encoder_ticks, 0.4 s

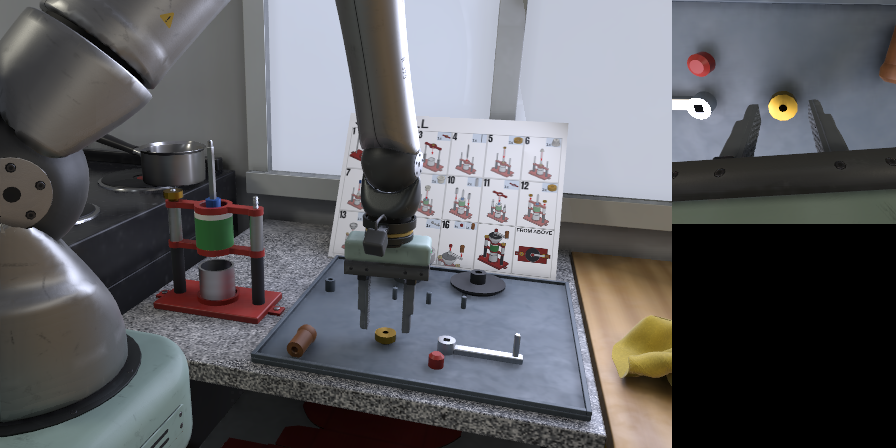R joints 39 41 13 117 -20 24 -16, 435 -207 41, 0 0 -100, -10 99 0, 46. Torso joints 564. Camera -289 -352 414, 91 27 -30, 29 -96 1
2487,2509,2195,3385,1815,2321,1869,46,564

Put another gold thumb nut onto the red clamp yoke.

2473,2533,2177,3381,1818,2298,1893,46,564
